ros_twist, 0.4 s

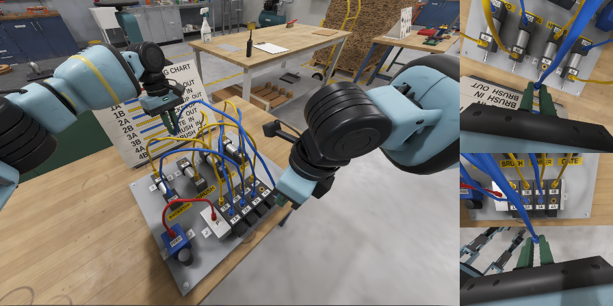R 378 -114 171, 7 9 -99, 79 -62 0, 12. L 637 186 153, -13 -13 -98, -74 67 0, 12. Base. Head 0 46. Camera 198 0 494, 69 0 -72, 0 -100 0

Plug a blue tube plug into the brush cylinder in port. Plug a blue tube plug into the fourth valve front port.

right_twist: {linear: {x: 0.108, y: -0.047, z: -0.061}, angular: {x: 0.48, y: -0.31, z: 0.35}}
right_gripper: {position: 0.000}
left_twist: {linear: {x: -0.055, y: -0.005, z: -0.022}, angular: {x: -0.42, y: 0.32, z: 0.39}}
left_gripper: {position: 0.000}
cmd_vel: {linear: {x: 0.000, y: 0.000}, angular: {z: 0.000}}
head: {pan: 0.00, tilt: 0.00}
